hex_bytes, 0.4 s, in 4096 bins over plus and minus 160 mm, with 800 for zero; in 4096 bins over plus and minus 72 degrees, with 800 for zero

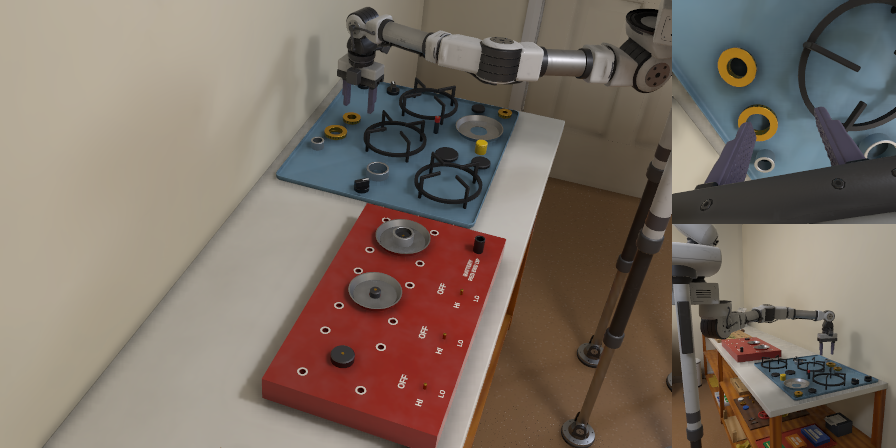R 97 1063 1841, 0 100 0, 85 0 -52, 61. Base. Camera 1164, 2 62 78, 100 -4 0

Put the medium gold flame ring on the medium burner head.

A3460F9C8800800800730800800800
